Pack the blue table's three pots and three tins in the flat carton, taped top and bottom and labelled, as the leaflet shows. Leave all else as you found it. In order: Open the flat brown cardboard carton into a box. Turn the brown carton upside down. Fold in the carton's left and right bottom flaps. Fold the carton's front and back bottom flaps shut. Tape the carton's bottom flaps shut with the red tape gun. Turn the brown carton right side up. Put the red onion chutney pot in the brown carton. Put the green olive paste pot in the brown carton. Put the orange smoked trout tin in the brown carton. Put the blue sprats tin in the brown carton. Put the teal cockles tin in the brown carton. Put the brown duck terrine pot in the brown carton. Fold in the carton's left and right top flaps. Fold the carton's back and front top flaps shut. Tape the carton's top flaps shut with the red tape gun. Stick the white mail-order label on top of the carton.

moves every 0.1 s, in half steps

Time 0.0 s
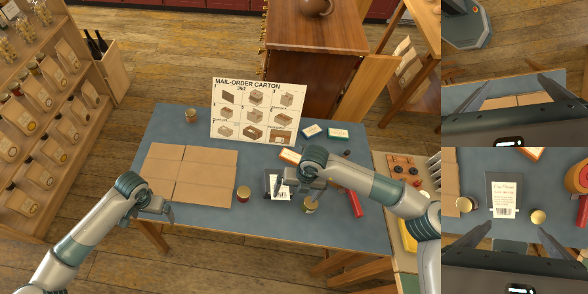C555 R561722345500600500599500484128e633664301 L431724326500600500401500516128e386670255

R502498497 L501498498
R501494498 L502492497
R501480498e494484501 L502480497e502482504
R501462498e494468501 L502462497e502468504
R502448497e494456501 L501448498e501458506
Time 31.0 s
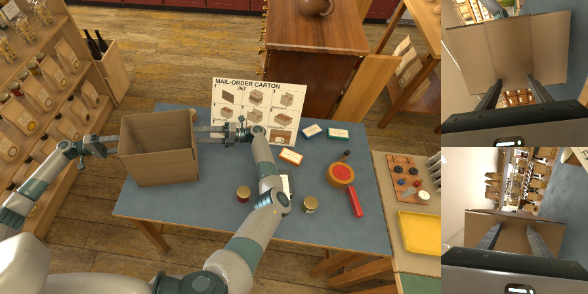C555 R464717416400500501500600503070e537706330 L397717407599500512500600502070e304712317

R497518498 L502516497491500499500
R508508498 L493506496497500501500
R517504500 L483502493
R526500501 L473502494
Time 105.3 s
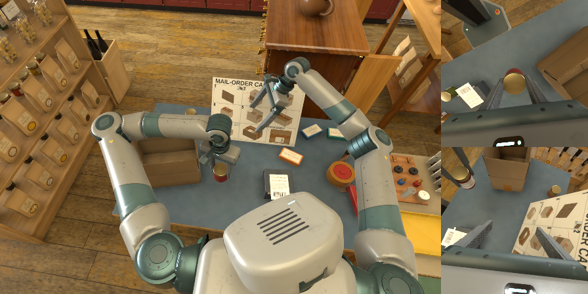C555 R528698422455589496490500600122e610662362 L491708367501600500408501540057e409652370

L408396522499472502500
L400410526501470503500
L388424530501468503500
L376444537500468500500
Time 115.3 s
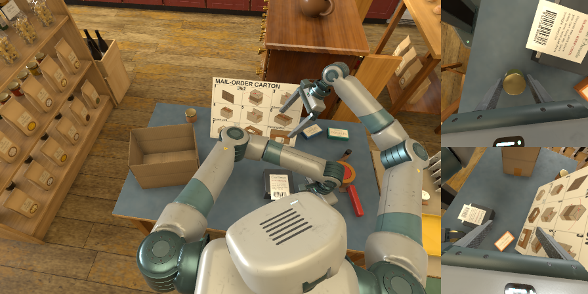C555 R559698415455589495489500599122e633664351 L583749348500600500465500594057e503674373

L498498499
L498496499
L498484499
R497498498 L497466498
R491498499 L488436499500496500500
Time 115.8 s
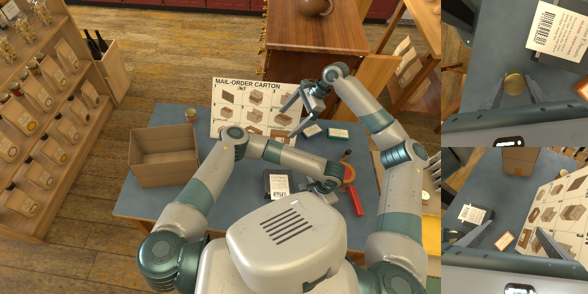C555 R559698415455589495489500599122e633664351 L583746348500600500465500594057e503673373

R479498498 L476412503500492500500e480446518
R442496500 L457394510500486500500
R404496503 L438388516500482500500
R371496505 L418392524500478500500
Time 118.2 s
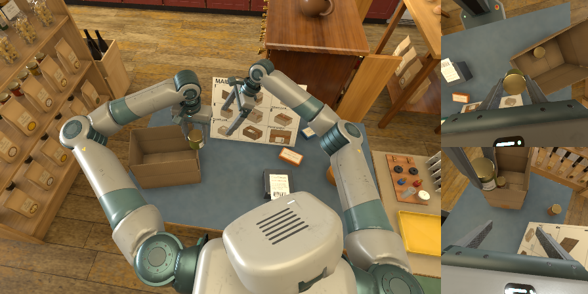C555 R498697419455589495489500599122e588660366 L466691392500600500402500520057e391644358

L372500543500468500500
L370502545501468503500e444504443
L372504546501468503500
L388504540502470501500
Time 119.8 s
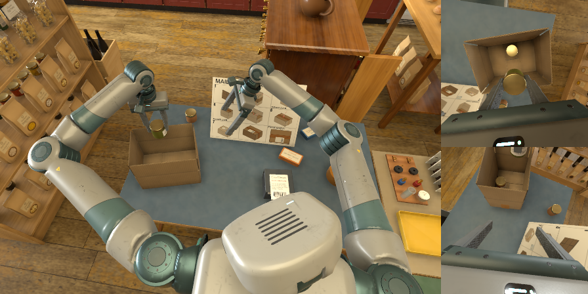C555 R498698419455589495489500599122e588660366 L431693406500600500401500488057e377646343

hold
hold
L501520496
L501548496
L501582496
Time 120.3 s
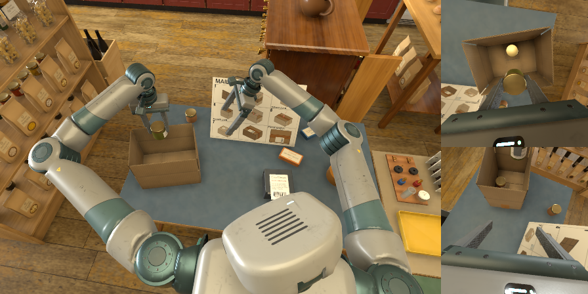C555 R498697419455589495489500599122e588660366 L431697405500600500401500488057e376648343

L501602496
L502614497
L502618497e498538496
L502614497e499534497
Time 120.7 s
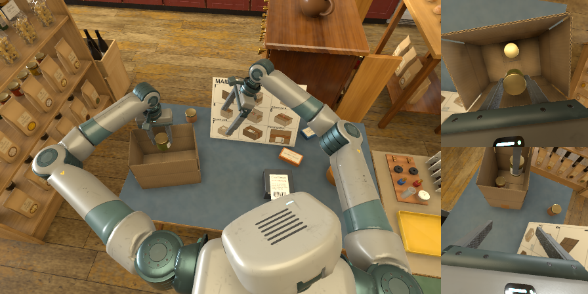C555 R498698419455589495489500599122e588660366 L431717405500600500401500488057e375655341

L502610497
L502608497
L502606497
L502586497500500500500
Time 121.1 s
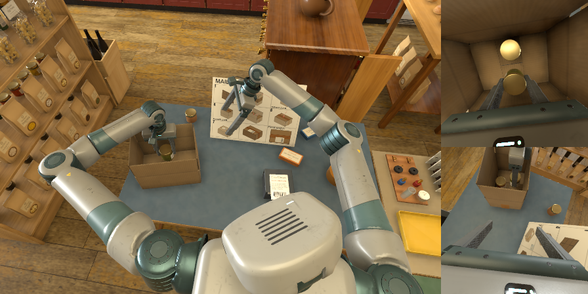C555 R498698419455589495489500599122e588660366 L431735405500600500401500488057e376662341

L501560498
L501534498
L502520497
L502508497
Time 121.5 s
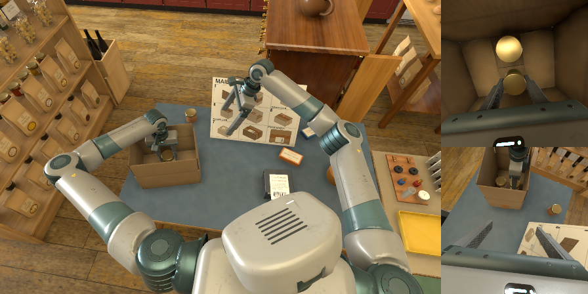C555 R498698419455589495489500599122e588660366 L431747405500600500401500489057e376666341

hold
hold
R521476480 L501498498500500500515
R543452461 L501494498
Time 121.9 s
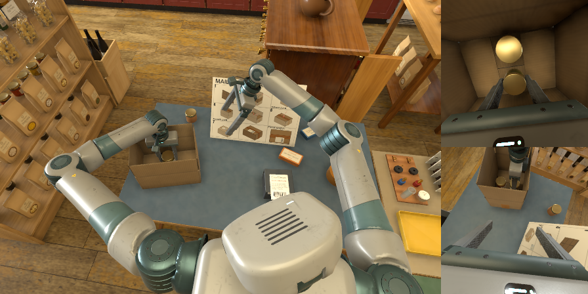C555 R498697418455589494489500599122e589660366 L431748405500600500401500489072e376666342

R568426442 L502478497
R580414428 L502454497
R585408425 L502422497
R582410425e583462481 L501394498e498460503
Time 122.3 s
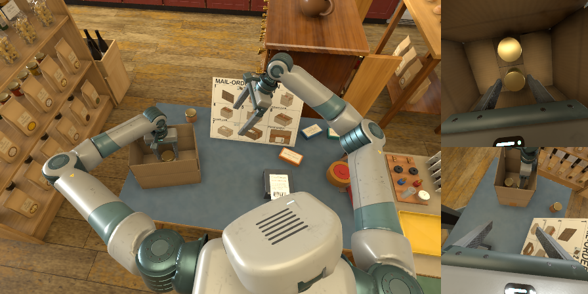C555 R511683407455589496489499599122e605656363 L431741405500600500401500488072e376664341

R582408425 L501366498e496448502
R586406423 L501348498
R590404421 L507342497
R590404421 L521352497500502500500
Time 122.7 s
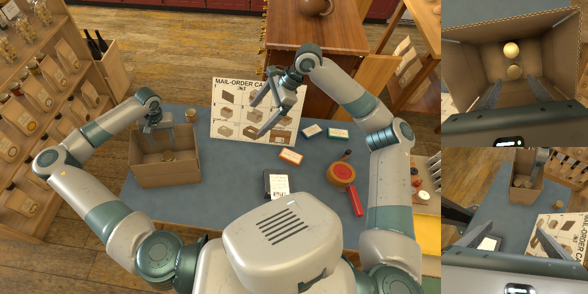C555 R526666394455589496489499599122e620648359 L431715405500600500401500488072e375654341

R590402421 L560390500500508500500
R587402421e566450463 L601432501499514502500
R586406423e574430451 L629466503499516502500
R583412428e568430449 L638480504499518502500
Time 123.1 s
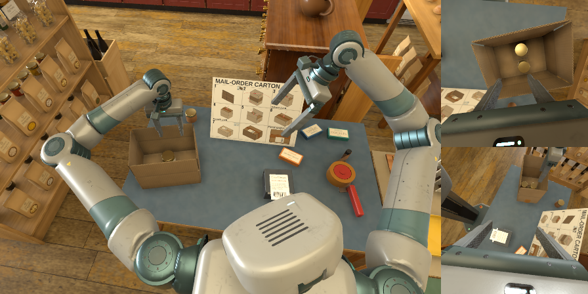C555 R541649380455589496489499599122e633638351 L446700406500600500400500495072e383649351

R570426439e554446457 L641488502500518500500
R552442451 L644494501500518500500
R529464471 L646504502498518499500e604494578
L648514503498518499500
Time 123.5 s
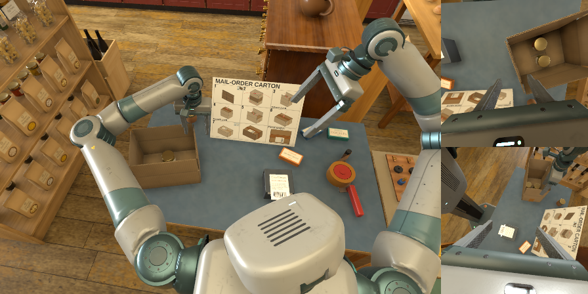C555 R552638371455589495489500599122e641631344 L472699406499600500400499507072e400648365

R503496495 L645526504501518498500
L643536503501518498500
L637542501501518498500
L633544500501518498500
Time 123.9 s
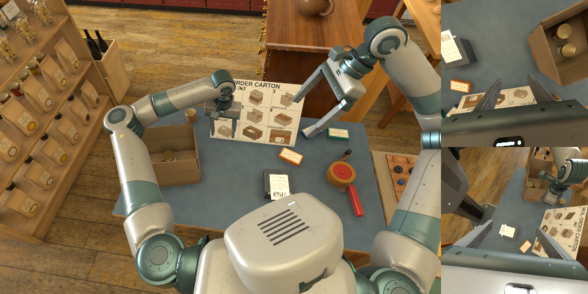C555 R552638371455589495489500599122e641630344 L498705407499600499402499518072e420650376

L631548502501518498500e614526539
L633552500501518498500e622526534
L636552503501518498500e622524527
L636556503501518498500
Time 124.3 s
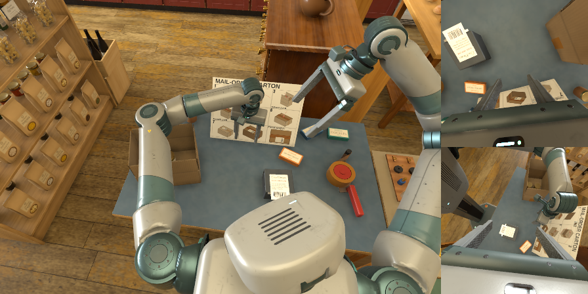C555 R552638371455589495489500599122e641630344 L522715408499600499404500529072e442654382

L636556503503518499500
L634556502503518499500
L630556501503516499500
R498498496 L624554502502516497500
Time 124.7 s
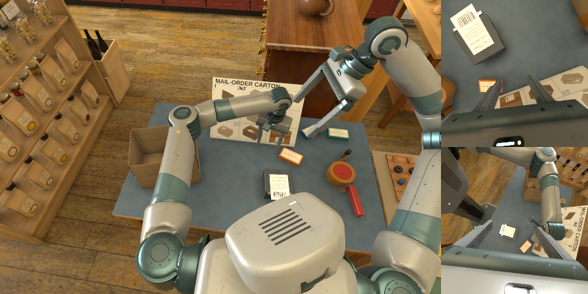C555 R552638371455589495489500599122e641630344 L547725408499600499408499539072e466660384

L625556505502516497500e630526482
L623556504501516498500
L611550503503514499500
L588540502503512499500
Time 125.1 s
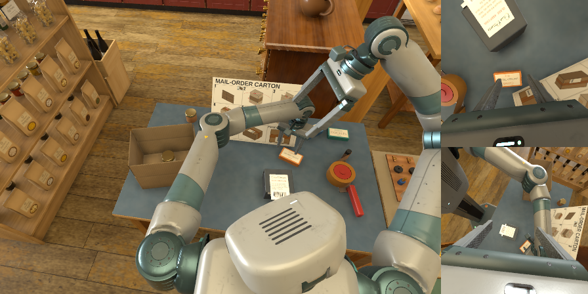C555 R553638371455589495489500599122e641630344 L569736408499600499412500548072e490665379

L552524501504508498500
hold
hold
hold
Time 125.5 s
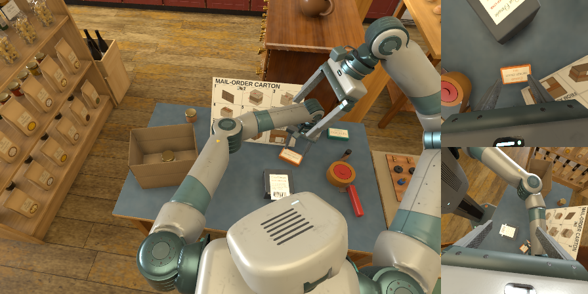C555 R552638371455589495489500599122e641630344 L576739409500600500414500551072e497666376

hold
hold
hold
L497498498
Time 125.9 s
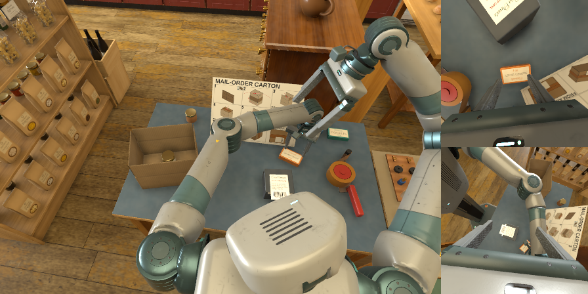C555 R553638371455589495489500599122e641630344 L576739409500600500414500551072e497666377

R494498498 L494498498
hold
hold
hold
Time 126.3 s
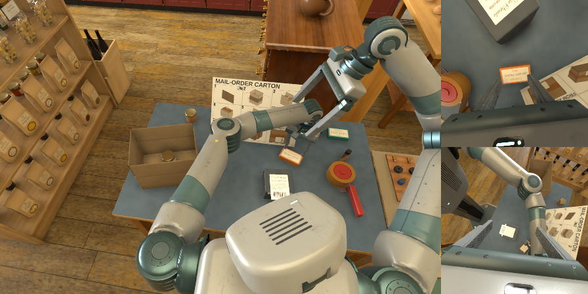C555 R552638371455589495489500599122e641630344 L576739409500600500414500551072e497666377

hold
L497498498500500500540
L497496498500500500540
L497496498500500500540
L498496499500500500517
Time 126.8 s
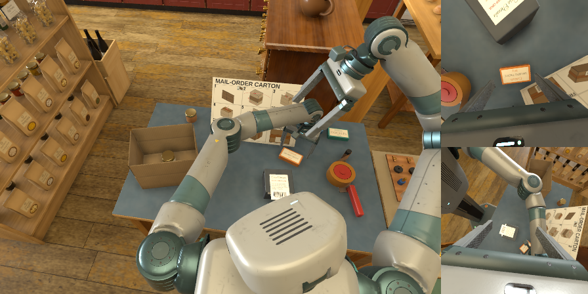C555 R552638371455589495489500599122e641630344 L576739409500600500414500551114e497666377

hold
hold
L495510497
L491532496500502500500
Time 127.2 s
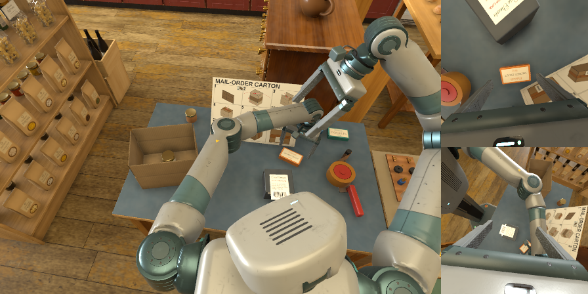C555 R552638371455589495489500599122e641630344 L576739409500600500414500551122e497666377

L488554497
L491566499500502500500
L496562499
L498546496
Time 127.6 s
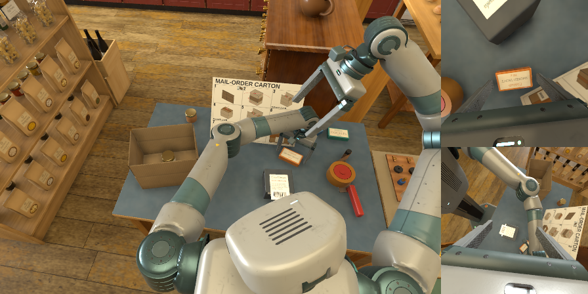C555 R552638371455589495489500599122e641630344 L575750409499600500415500552122e497673375

L497526498
hold
hold
hold
hold
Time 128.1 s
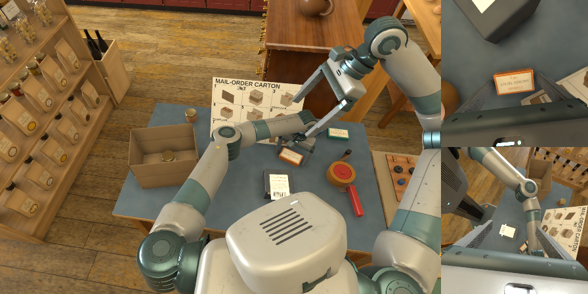C555 R552638371455589495489500599122e641630344 L575754409499600500415500552122e497675375

hold
L497498498501500498464
hold
hold
hold
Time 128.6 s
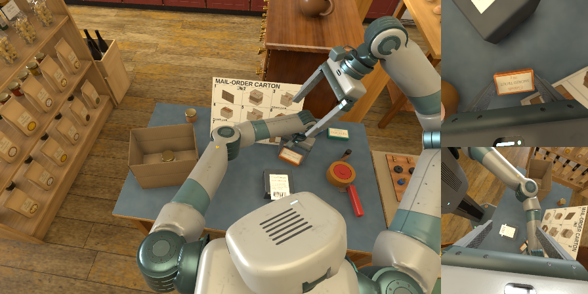C555 R552638371455589495489500599122e641630344 L574754409500600500415500552099e497675375

L498490499
L499476497e505480503
L488456497500502500500e490472510
L467438495500508500500e468468519
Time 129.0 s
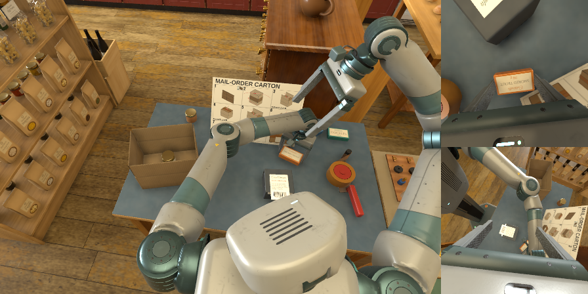C555 R552638371455589495489500599122e641630344 L574751409500600501415500552099e496673376

L438428492498514499500e433468527
L412424491498518499500e407462531
L389426490499522502500
L376424486499526502500
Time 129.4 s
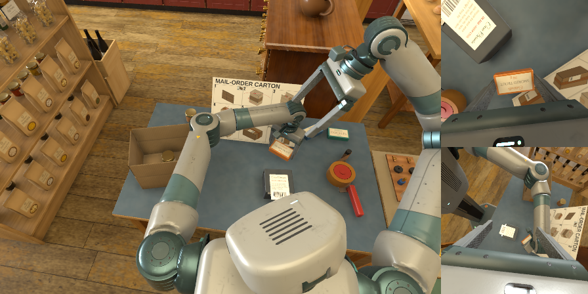C555 R552638371455589495489500599122e641630344 L558736408500600501422499563099e479666381

L372426486497526501500
L375428485497526501500
L379432486497526501500e384460501
L381432487499526502500e390458495
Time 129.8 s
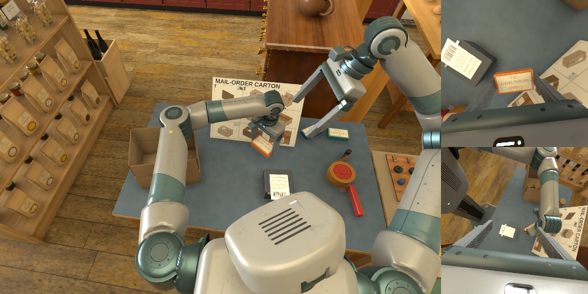C555 R552638371455589495489500599122e641630344 L536724406501600501433500575099e456659384

R494504498 L376434486499526502500
R483512503 L371432487499528502500
R461528512 L369434486499528502500
R433550524 L371436487499528502500
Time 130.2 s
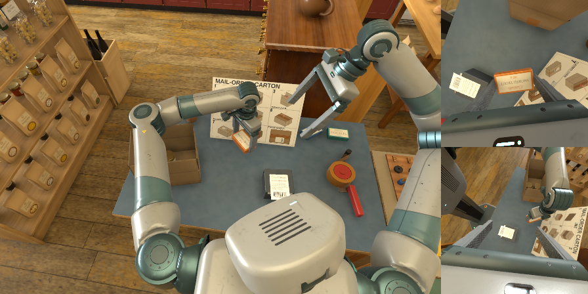C555 R548641373455589495489500599122e640631346 L513712404500600501447500585099e434653381

R410570533 L369440486499528502500
R397582539 L366440487497528501500
R393584541e429540544 L365444486499528502500e391474450
R397582539 L368450485499528502500e397474445
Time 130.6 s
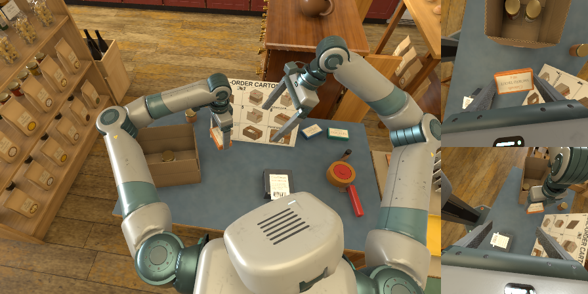C555 R530656381455589494489501599122e628638354 L489702402500600500463500593099e413648373

R400580536 L370458485499528502500
R403580536 L370470485499528502500
R401582539 L370480485500528500500
R397584541 L369492486500528500500
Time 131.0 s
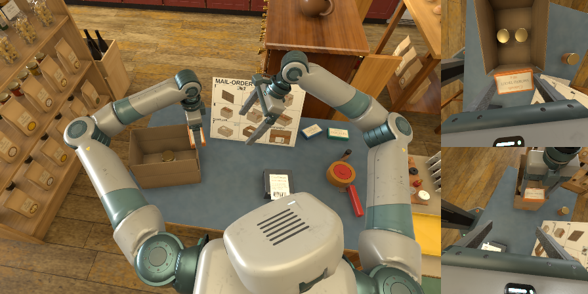C555 R512671388455589494488501599122e614645361 L465698400501600500480500598099e395646361

R396584543 L392498488500522500500
R400582541 L432500490499514502500
R403582540e408538518 L473498494
R402584542e404538513 L495498497
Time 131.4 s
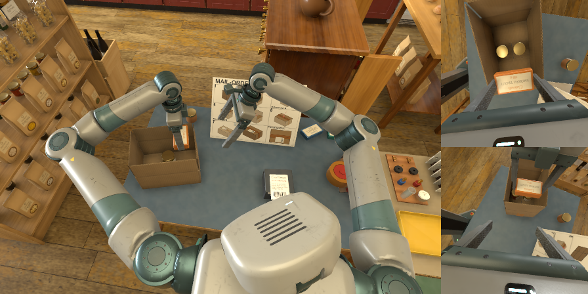C555 R493687396455589494488501599122e598653365 L453698399500600500489500599099e385648352

R408576539e404532510
R424560531e419528506
R449538518e448516501
R477518509e473508501
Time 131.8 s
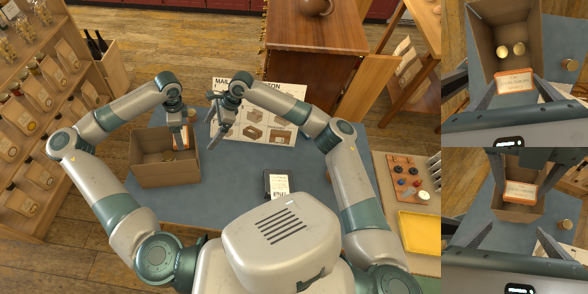C555 R479697402455589494488501599122e583657366 L453698399500600500489500599099e385648352

Re490502500
R504498498
hold
hold
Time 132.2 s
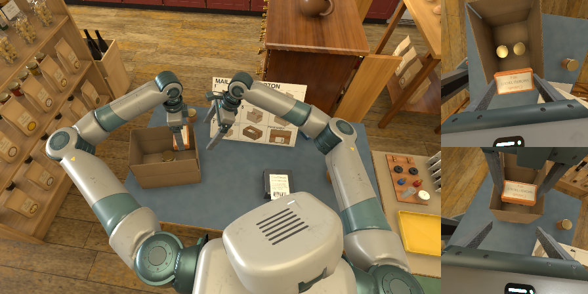C555 R479698402455589495489500599122e583658366 L453698399500600500489500599099e385647352

hold
hold
L504496498
R504496498
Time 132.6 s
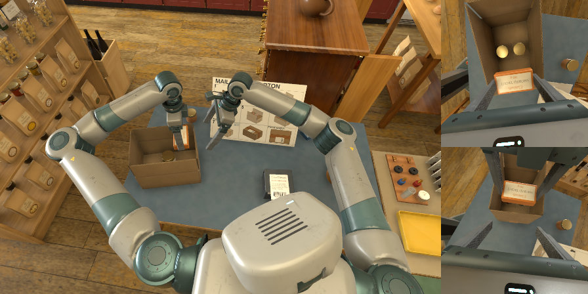C555 R479698402455589495489500599122e583658366 L453698399500600500488500599099e385647352

hold
L502496497
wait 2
L503520495
L503548495
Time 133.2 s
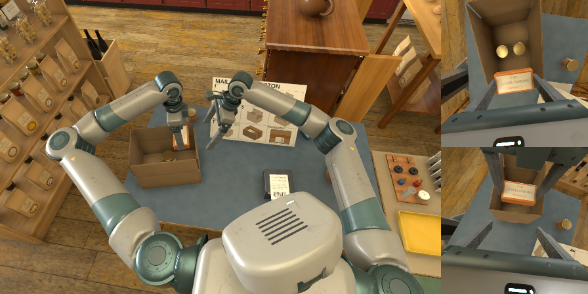C555 R479697402455589495489500599122e583657366 L453699399500600500488500599099e385648352

L503582495
L502602497e493542493
L502616497e498544496
L502618497
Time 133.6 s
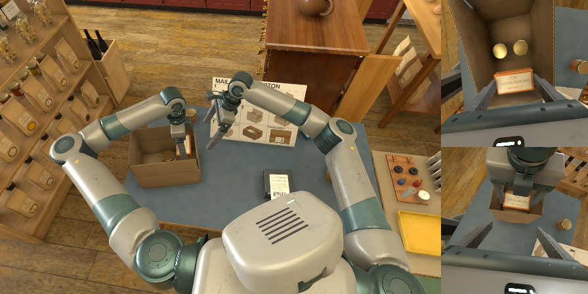C555 R479697402455589495489500599122e583657366 L454716399500600499488501599099e384655351

L501614498
L501608498
L502608497
L501606496
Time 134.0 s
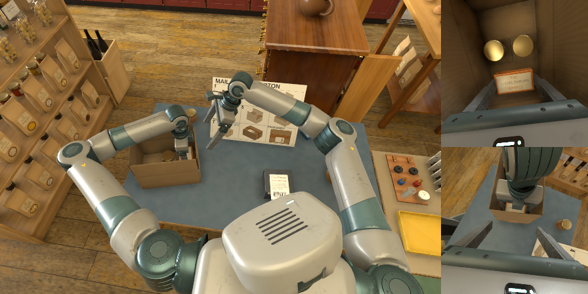C555 R479697402455589495489500599122e583657366 L454738399500600499488501599099e384664351

L502584497
L501558498
L502534497
L502520497
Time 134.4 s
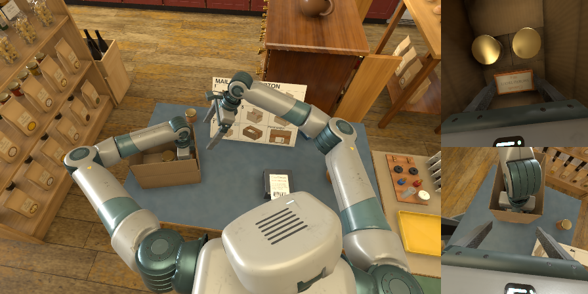C555 R479697402455589495489500599122e583657366 L454751399500600499488501599099e385670351

hold
Le504498505
hold
hold
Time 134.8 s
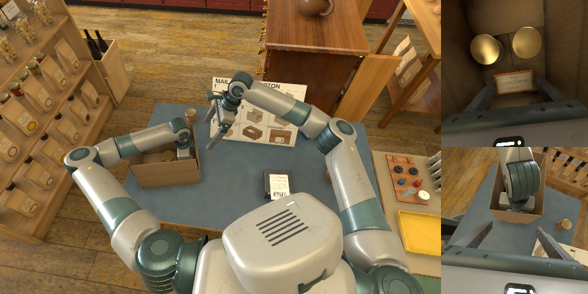C555 R479697402455589495489500599122e583658366 L454751399500600500488500599099e385669351

hold
L501498498500500500500
hold
hold
hold
L501496498
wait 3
R508498496 L502498497500500500523
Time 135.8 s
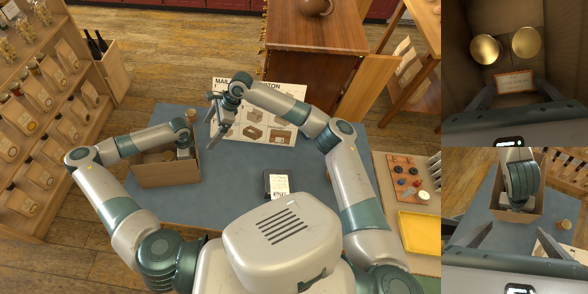C555 R479697402455589495489500599122e583658366 L454751399500600500488500599099e385669351

R536500490498506499500 L502502497
R570502482498514496500
R609502475496520495500 L502484497
R634504470494524494500 L502458497
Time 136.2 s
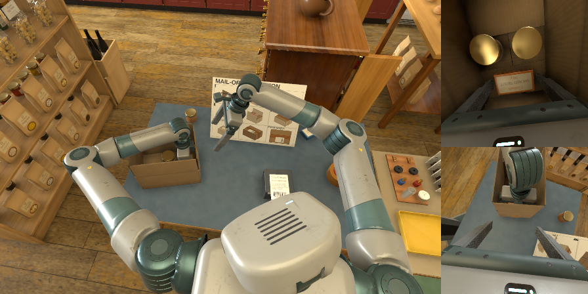C555 R489698400456590497496501600122e593659366 L454751399501600500489500599122e385669351

R642504468494526494500e626508474 L502424497
R639506466493526493500e623502468 L502396497
R639506466493526493500 L501366498
R644506465493526493500 L498348499
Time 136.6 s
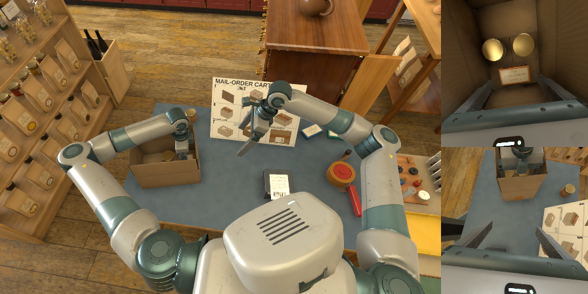C555 R515699394459591501513504599122e617659360 L454734399501600500488500599122e383662350

R649506466493526493500 L499336497
R652506465491526492500 L506340499499504502500e509434516
R650506464492528490500 L519366503499522502500e525442527
R650506464492528490500 L534398514499546502500e537456537
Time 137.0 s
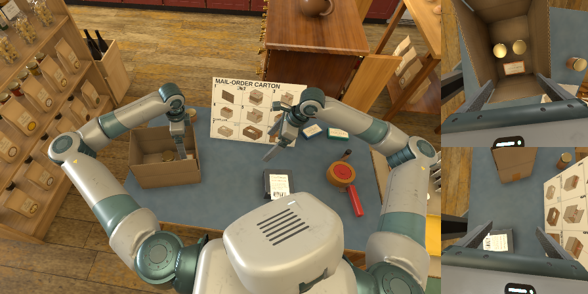C555 R541700388464593504530507595122e639660348 L455706399500600501493500600122e384651352

R649506466493528493500 L549436524499568502500e549472545
R649506466493526493500e599494415 L557458534500580500500
R643506467493526493500e590490414 L559474538500582500500e560492550
R639502466493526493500e582484411 L558478539500582500500e561494549
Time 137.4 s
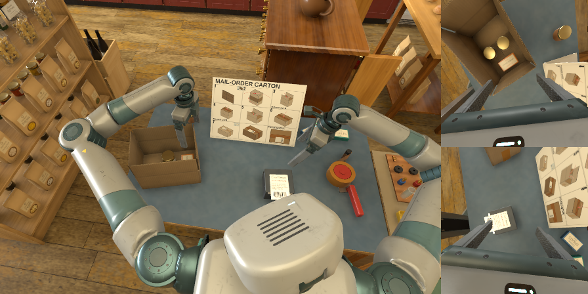C555 R568701382469595507546509588122e657659333 L464697405500600500538500593122e393646360

R640508464493526493500 L556488538502582501500
R643506467494526491500 L558484542502586501500
R647506464494528491500 L560486543502588501500
R647506464494528491500 L561486546501588498500
